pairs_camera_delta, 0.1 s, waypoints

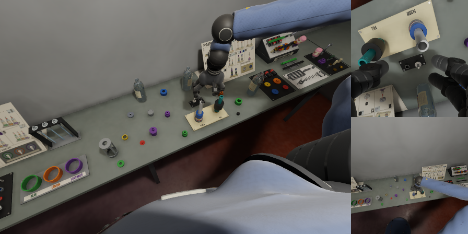R 161 -123 873, 0 41 91, -100 1 -1, 63, tips 0 -43 177, 15 42 178, -15 42 178. Base. Head -21 57. Camera 889, 0 -54 -84

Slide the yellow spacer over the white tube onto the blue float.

position x=-112 y=+38 z=-7 rotation rx=+1.5 ry=+0.0 rz=+0.0 grip=+1 thumb thumb_x=+0 thumb_y=+0 thumb_z=+0 index index_x=+0 index_y=+1 index_z=+0 middle middle_x=+0 middle_y=+1 middle_z=+0 | base forward=+0 left=+1 turn_left=+0.0 | head pan=+0.2 tilt=+0.0
